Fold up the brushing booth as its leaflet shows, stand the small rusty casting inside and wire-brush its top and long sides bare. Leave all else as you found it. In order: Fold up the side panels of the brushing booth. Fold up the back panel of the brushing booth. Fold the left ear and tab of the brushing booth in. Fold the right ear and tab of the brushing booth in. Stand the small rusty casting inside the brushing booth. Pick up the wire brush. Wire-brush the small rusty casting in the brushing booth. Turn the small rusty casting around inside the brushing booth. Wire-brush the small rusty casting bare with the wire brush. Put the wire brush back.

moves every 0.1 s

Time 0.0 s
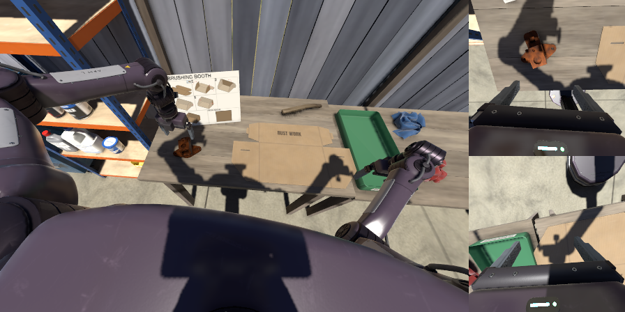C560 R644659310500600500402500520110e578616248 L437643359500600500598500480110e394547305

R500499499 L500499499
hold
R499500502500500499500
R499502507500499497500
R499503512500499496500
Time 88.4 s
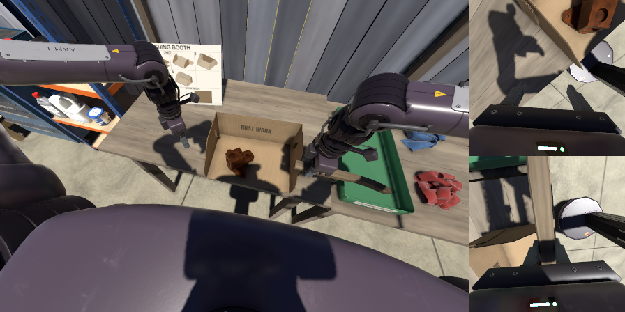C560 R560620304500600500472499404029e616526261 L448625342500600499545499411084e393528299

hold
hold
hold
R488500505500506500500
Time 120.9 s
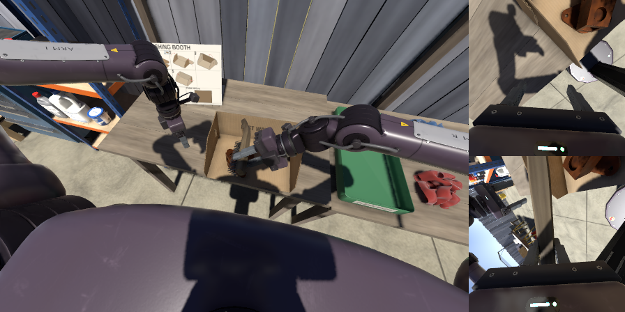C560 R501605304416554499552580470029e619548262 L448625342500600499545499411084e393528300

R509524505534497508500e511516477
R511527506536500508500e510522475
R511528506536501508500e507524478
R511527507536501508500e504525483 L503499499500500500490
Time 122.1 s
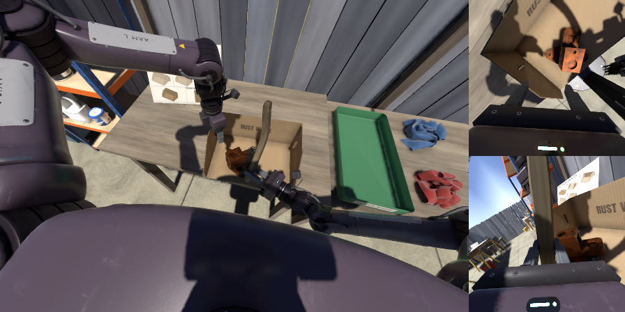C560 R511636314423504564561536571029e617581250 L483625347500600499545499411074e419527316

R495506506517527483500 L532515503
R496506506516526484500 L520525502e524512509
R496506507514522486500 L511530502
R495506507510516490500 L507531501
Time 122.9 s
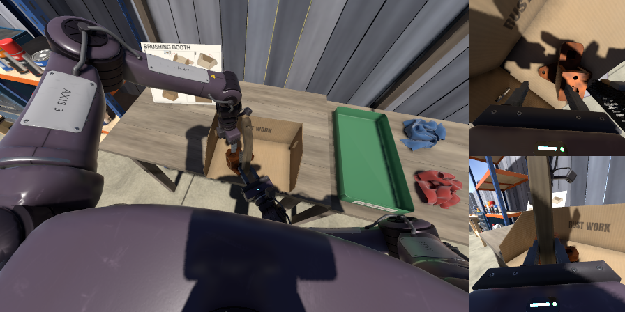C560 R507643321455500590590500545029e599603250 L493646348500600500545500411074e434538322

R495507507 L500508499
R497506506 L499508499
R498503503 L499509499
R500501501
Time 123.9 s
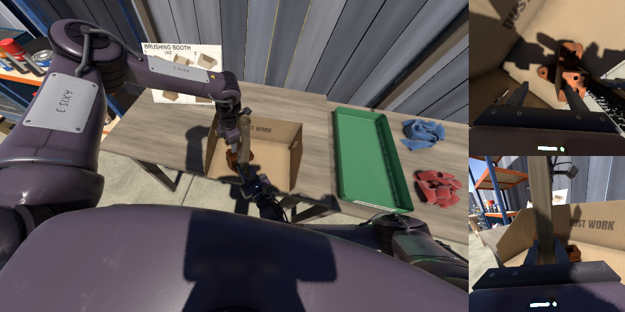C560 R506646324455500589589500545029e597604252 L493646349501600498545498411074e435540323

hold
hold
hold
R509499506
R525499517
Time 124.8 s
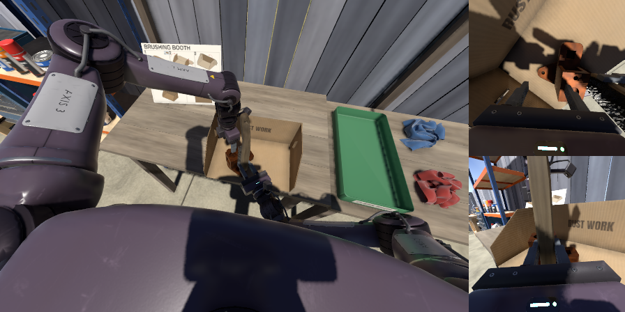C560 R504646326455500589589500545029e595605253 L493646349501600498544498410074e434540323

R472498495
R506498513
R532498526
R542498531
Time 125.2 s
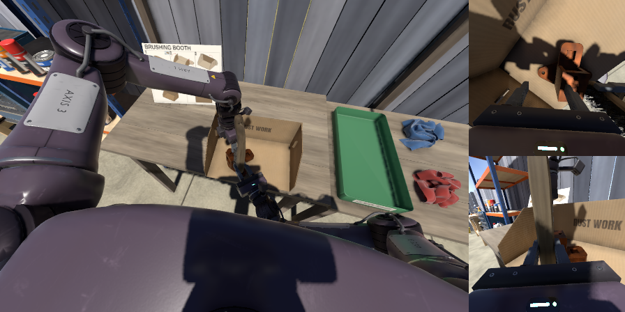C560 R505646327455500589589501545029e596605254 L493646350501600499545499410073e435540324

R523498521
R488498502
R462499489
R451499484
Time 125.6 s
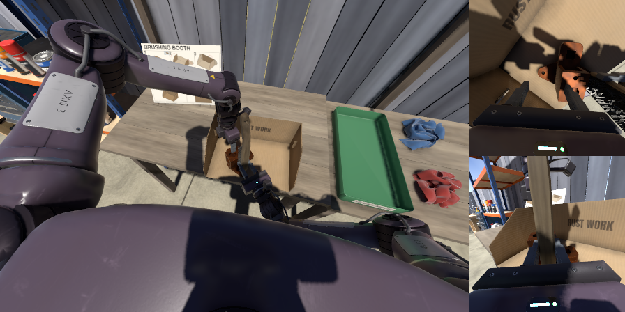C560 R504647327456500590590500544029e594605253 L493646350500600499545499410073e434540323

R469499494
R506500511
R531501524
R542501530
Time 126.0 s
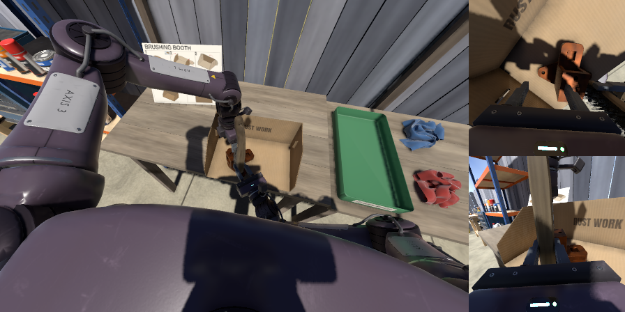C560 R504647327453500589589501547029e595606253 L494646350501600499545499411073e435540324

R528500523
R488500500
R461500487
R450500482
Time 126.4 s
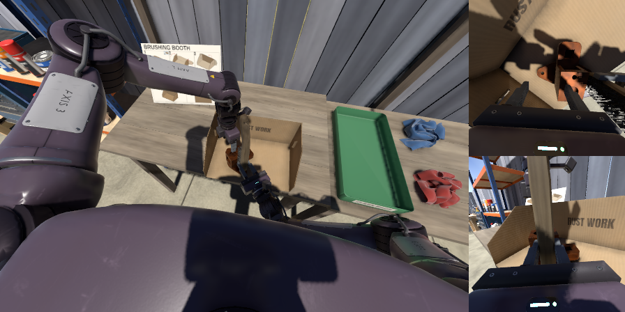C560 R506648328455500589589500545029e593607252 L493646350501600499545499411073e433540323

R469500493
R500500508
R532501523
R544501530
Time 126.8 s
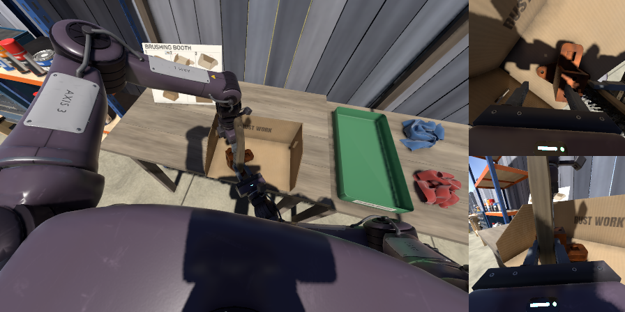C560 R502649327455500589589500545029e595607252 L494646350501600499545499411073e436540324

R525500522
R487500504
R460500489
R449501483
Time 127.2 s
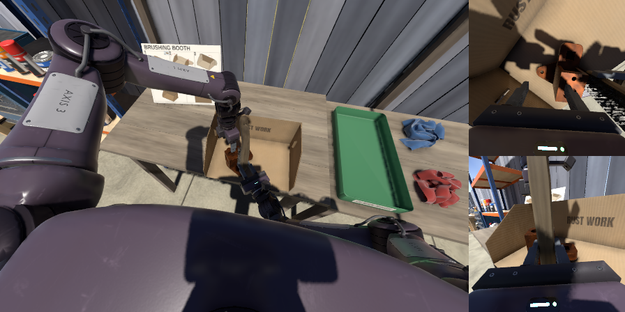C560 R506650329456500590590500544029e592608251 L492646350500600499545499410073e434540324

R470502493
R505503510
R531504523
R545505530
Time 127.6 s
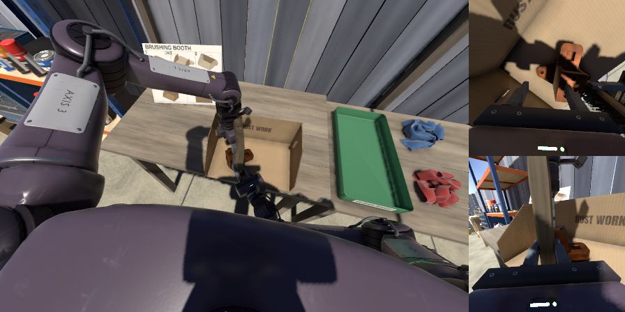C560 R504650328454499589589502546029e594608252 L494646350501600500545499411073e435540324

R528506523
R492507505
R466508491
R450508482
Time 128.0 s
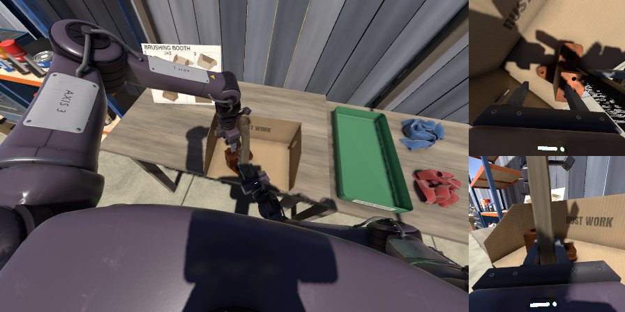C560 R504652328456500590590500544029e591609251 L493646350500600499545499411073e434540324

R471501492
R506499510
R532499523
R542498530
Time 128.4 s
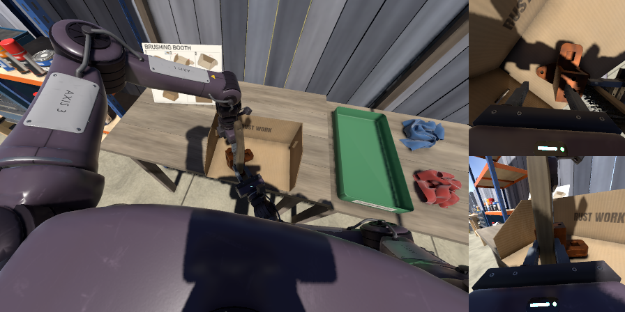C560 R502653327455500589589500545029e593609250 L494646350501600499545499411073e435540324

R523498521
R489498503
R462498487
R451498483
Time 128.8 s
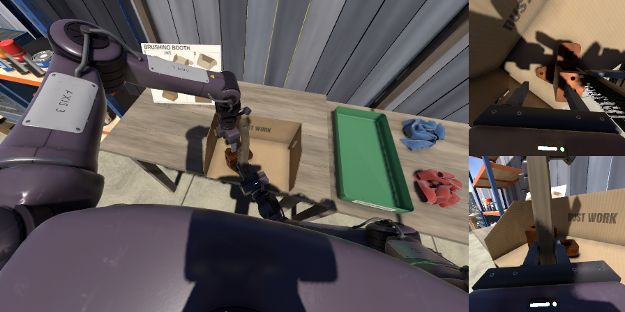C560 R506653329455500589589500545029e591609249 L493646350501600499545499411073e433540323

hold
R505498511
R532498525
R543498530
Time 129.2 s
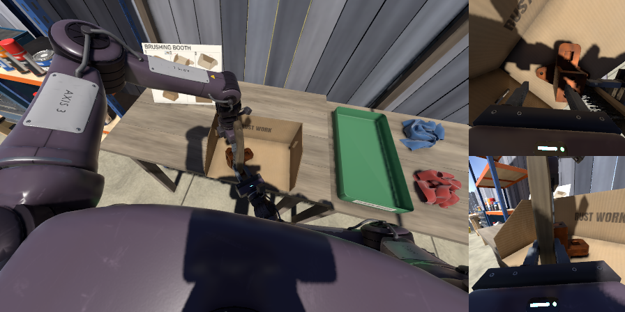C560 R504653328454500589589500546029e593609250 L494646350501600500545499411073e435540323

R524497521
R488498502
R462497489
R451497484
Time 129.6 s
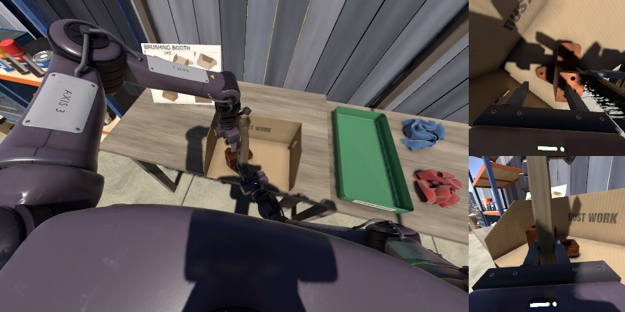C560 R503653328455500590590500545029e591609249 L493646350501600499545499411073e433540323

hold
R505498511
R532499523
R542498529
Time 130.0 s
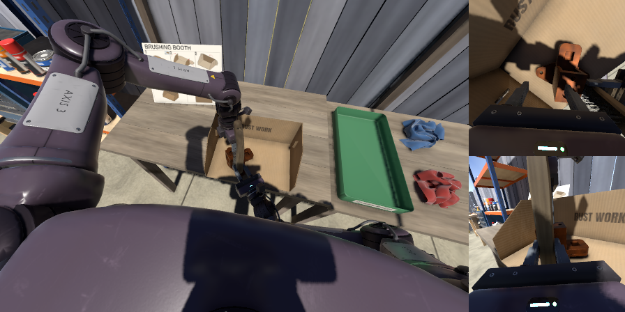C560 R502653327455500589589500545029e593609249 L494646350502600500545499411073e435540323

hold
R488497503
R461497490
R450498484
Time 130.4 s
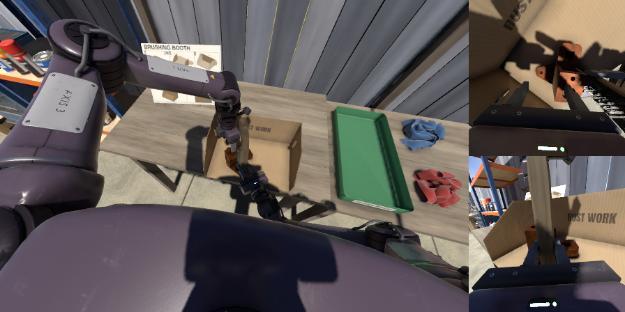C560 R503652329456500590590500544029e591610248 L493646350501600499545499411073e433540323

R470498493
R506497511
R532498524
R543498530
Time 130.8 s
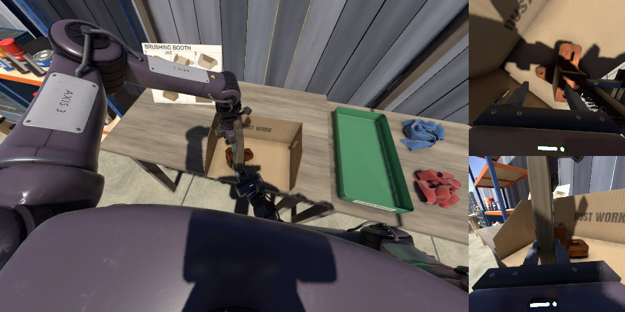C560 R504653329455500589589500545029e592610248 L494646350501600500545499411073e435540324

R523497521
R488497504
R461497490
R450497483
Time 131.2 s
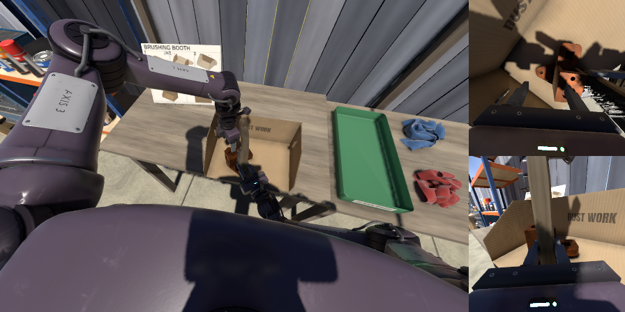C560 R503653329456500590590500544029e590610248 L493646350501600499545499411073e433540323

R470497493
R506498511
R531498524
R542498530
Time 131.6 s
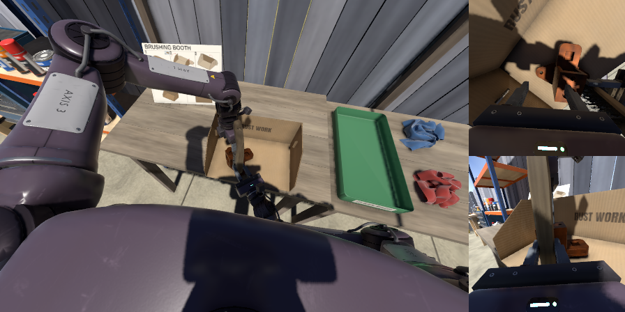C560 R504653329455500589589500545029e592610248 L494646350501600500545499411073e435540323

R524497522
R488497503
R462497490
R451497484
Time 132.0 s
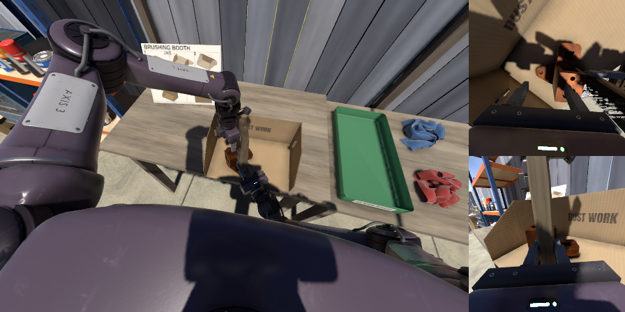C560 R503653329456500590590500544029e591610247 L493646350501600499545499411073e433540323

hold
R505497511
R522498519
R516498516
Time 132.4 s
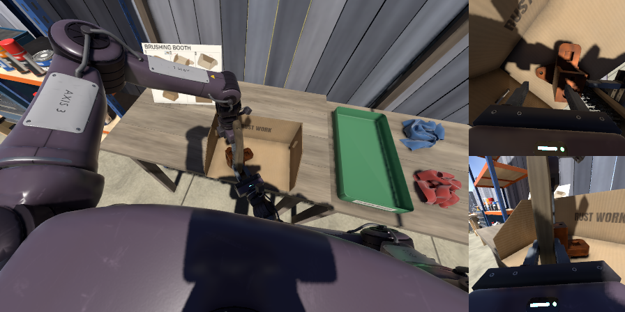C560 R502653328455500589589501545029e591611247 L494646350501600500545499411073e435540323

hold
hold
R518496518
R530494524
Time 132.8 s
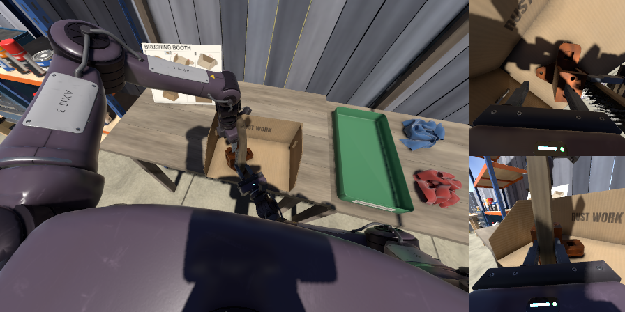C560 R507652330455500589589500545029e594609247 L494646350502600500545499411073e435540323

R507494513
R474496496
R453497485
R456497486
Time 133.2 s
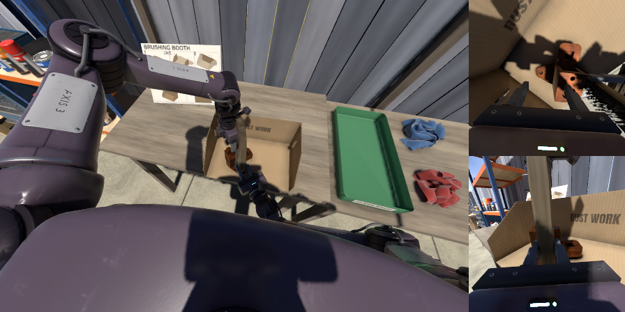C560 R501652328456500590590500544029e590611246 L493646350501600499545499411073e433540323

R487497502
R521497518e513490508
R540497528e522483509
R536498527
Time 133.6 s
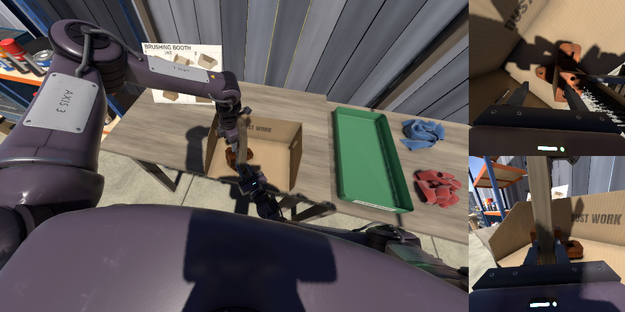C560 R507652330455500589589501545029e594608247 L494646350501600500545499411073e435540323

R506498512
R473497495
R452497484
R456497486
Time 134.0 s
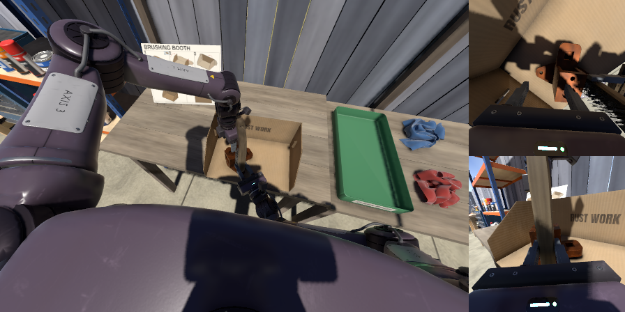C560 R501652328456500590590500544029e590611246 L493646350501600499545499411073e434540323

R488497502
R522497518
R540498527
R537498526
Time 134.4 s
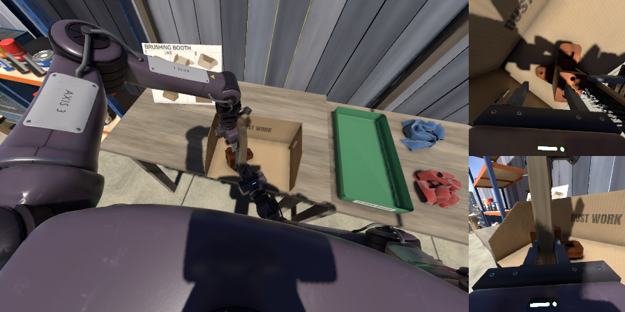C560 R506652330454500589589501546029e594609247 L494646350501600500545499411073e435540323

R508497512
R472497494e483510505
R453497484e473516505
R457497486
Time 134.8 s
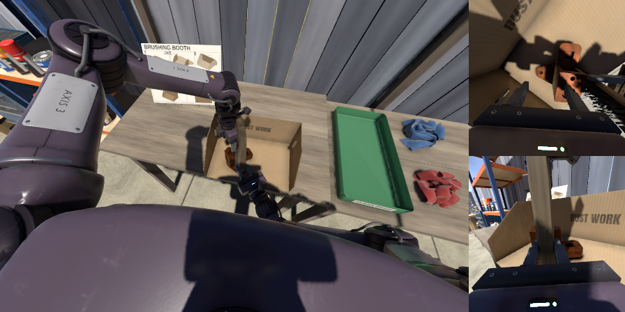C560 R501652328456500590590500544029e590611247 L493646350501600500545499411073e434540323

R488497501
R521498518
R540498527
R538498527
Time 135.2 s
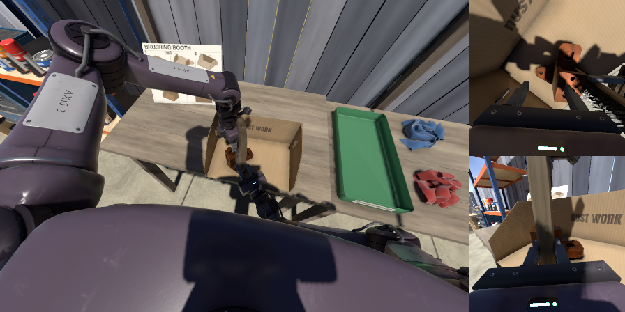C560 R507652330455500589589500545029e594609247 L494646350501600500545499411073e434540323

R506498511
R472497494
R453497484
R457497486
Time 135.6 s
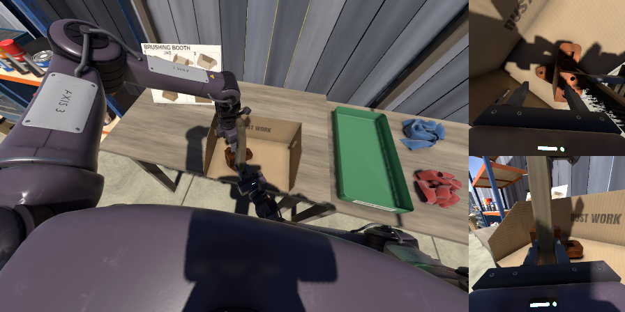C560 R501652328456500590590500544029e590611246 L493646350501600500545499411073e434540323

R489497501
R522497518
R540498527e522483509
R537498526
